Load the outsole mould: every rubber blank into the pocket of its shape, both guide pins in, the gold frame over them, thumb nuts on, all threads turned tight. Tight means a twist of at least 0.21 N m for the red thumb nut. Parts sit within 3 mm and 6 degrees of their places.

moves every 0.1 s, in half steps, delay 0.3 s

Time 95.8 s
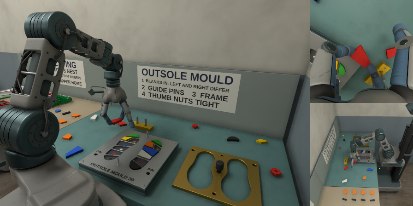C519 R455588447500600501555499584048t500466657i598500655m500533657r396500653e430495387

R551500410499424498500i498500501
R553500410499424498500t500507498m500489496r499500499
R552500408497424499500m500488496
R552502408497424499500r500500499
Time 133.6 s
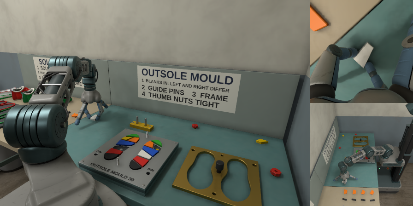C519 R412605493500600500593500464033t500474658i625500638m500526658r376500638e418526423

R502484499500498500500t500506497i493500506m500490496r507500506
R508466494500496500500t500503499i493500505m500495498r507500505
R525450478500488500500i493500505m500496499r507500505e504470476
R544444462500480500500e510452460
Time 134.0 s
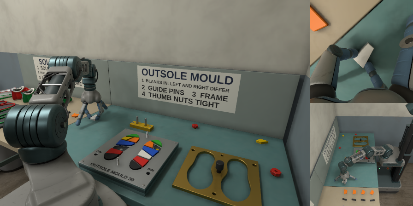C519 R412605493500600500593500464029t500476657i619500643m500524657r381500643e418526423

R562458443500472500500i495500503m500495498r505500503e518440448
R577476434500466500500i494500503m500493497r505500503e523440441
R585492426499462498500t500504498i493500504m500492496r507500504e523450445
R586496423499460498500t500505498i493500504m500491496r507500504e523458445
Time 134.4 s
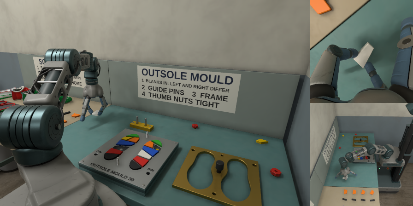C519 R419595488500600501597500475030t500476657i612500648m500525657r389500648e420520418

R586500423497462499500t500506497m500490496r507500504e527460448
R587500425497462499500t500507497i494500503m500489496r506500503e527466453
R583500422500460500500i495500503r505500503
R578500416500458500500i496500502
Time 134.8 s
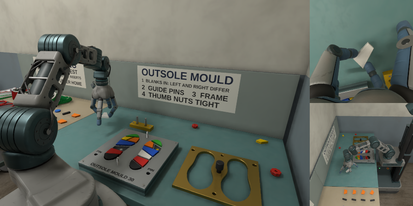C519 R437593472500600501600500503029t500476657i604500652m500524657r396500652e425508405

R568500409497454499500m500489495
R557500403497450499500
R542498395499448498500
R533498390499448498500
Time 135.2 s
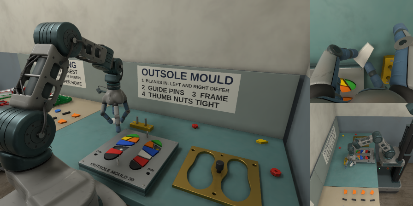C519 R454593454499600501595500532028t500477657i599500655m500524657r401500655e431501393

R529500390497448499500
R527500395497450499500
R525502405498454501500
R520506418498460501500
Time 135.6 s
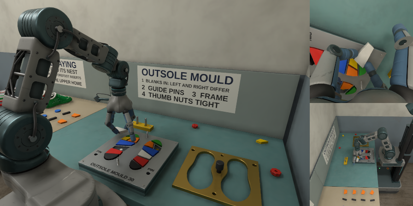C519 R463593432500600501575499566028t500476657i598500655m500523657r402500656e431494379

R512512446497474499500
R505514473497486499500
R503510492
Rt500504499i499500500m500493497
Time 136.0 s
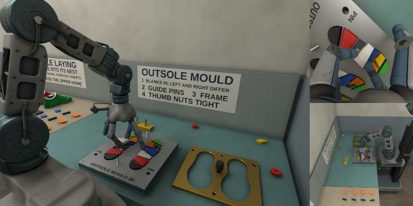C519 R468594413499600501551500586028t500476657i598500655m500523657r402500656e428490368

Rt500502500i503500499m500496499r498500498
Ri506500497r494500497
Rt500503499i508500496r493500496
Ri507500496r493500496
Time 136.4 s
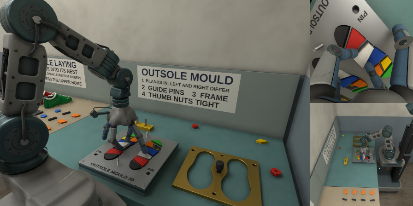C519 R468596411500600500548500588029t500476657i597500655m500523657r402500656e428490367

R500502500500498500500t500502499i504500498m500497498r497500498
Rt500501500i498500501m500499500r501500501
R500502500500498500500t500499500i496500502m500501500r504500502
Rt500497500m500503500
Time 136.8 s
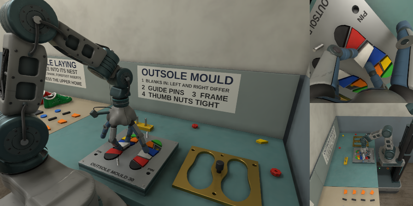C519 R468596411500600500548500588030t500476657i605500652m500524657r394500652e428490367

Rt500495500m500505500
Ri501500499r498500499
Ri510500494r489500494
Ri516500490r487500492
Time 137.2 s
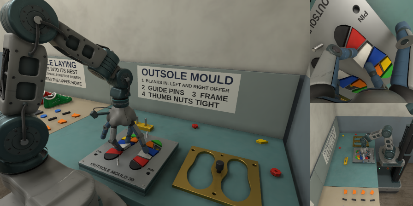C519 R468596411500600500547500589034t500474657i603500653m500526658r398500653e428490367

Ri515500490r486500490
Ri511500492r488500491
R500496500i508500494r491500493
R500482500r494500495
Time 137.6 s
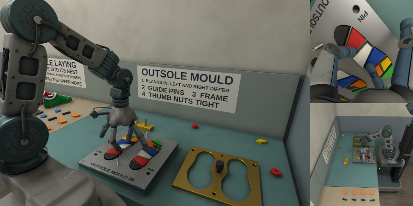C519 R468596411500600500547500589041t500470658i614500647m500530658r388500648e428490367

R500466500
R500444500i501500499
R500430500
R500438500
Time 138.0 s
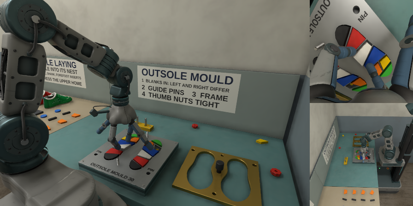C519 R468594411500600500547500588041t500470658i623500639m500530658r377500639e428489367

R500458500
R501480502
hold
R500500500
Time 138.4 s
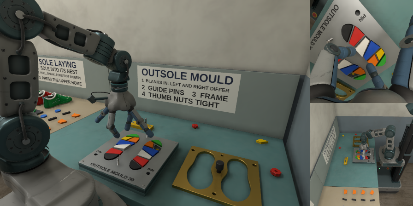C519 R468581411500600500547500589041t500470658i624500639m500530658r376500639e423488362

hold
hold
B502500500
B505500500
hold
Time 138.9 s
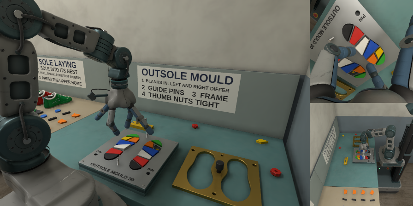C519 R468579411500600500547500588041t500470658i624500639m500530658r376500639e423488362

hold
hold
hold
hold
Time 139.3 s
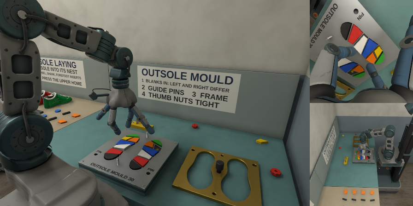C519 R469580412500600500547500588041t500470658i624500639m500530658r376500639e423488363

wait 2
Rt500506501i492500507m500499502r508500507
Rt500525500i466500522m500503506r533500522
Rt500545492i437500529m500499509r563500529
Rt500550483i417500522m500495507r583500522
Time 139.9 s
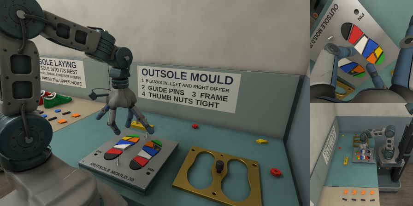C519 R469580412500600500547500588041t500470658i624500639m500530658r376500639e423488363

Rr563500511
Rt500516490m500495501r538500501
Rt500508494i485500499m500498500
Rt500502498i488500497m500495498r512500497
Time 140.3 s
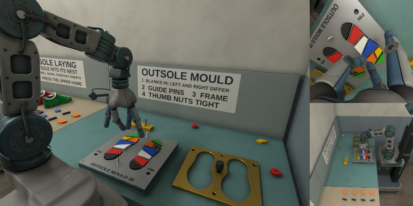C519 R469580412500600500547500588000t500512652i569500667m500531666r431500667e423488363

Rt500495503i487500490m500487489r513500490
Rt500486507i489500473m500488473r511500474
Rt500485507i495500463m500488462r505500463
Rt500483507i500500466m500493467r500500466
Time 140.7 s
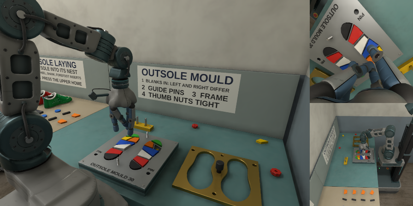C519 R469580412500600500547500588000t500521648i530500668m500532668r470500668e423488363

Rt500488505i503500479m500491475r497500479
Rt500493503i501500490m500503492r499500490
Ri502500496m500503496r498500496
Ri501500498m500502497r499500498
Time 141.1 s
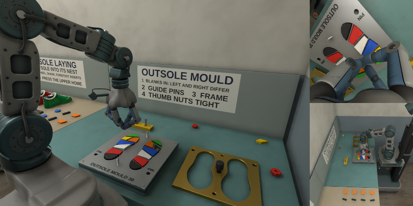C519 R469580412500600500547500588000t500506655i518500635m500521637r482500635e423488363

R509488500500504500500
R521476503499512503500t500501500m500499498
R553474509498528505500
R586480515497544508500
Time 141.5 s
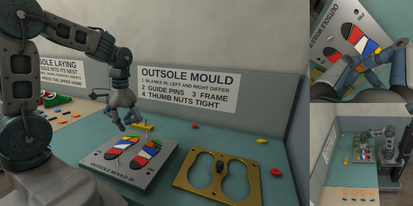C519 R469580412500600500547500588004t500499658i520500625m500522627r480500625e423488363

R609488521498556510500
R617496519499562512500
R618500518501564511500
R621502519503564512500
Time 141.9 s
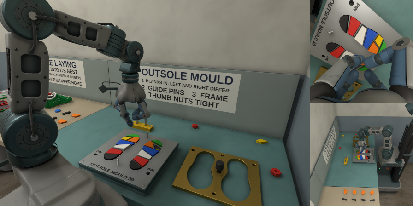C519 R479575414497600499563503578002t500500658i521500624m500521625r479500624e430488369

R621502519503562512500
R620502517505562511500
R618500518507564510500
R618500518509564509500
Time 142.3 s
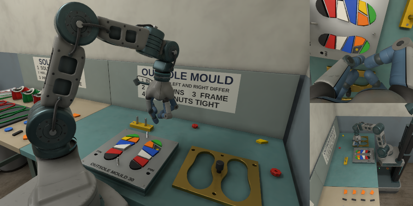C519 R504574418488599502591510541002t500500658i521500624m500521625r479500624e453492380

R618502518510564508500
R617502519512562508500
R617500519513562505500
R617500521513564505500
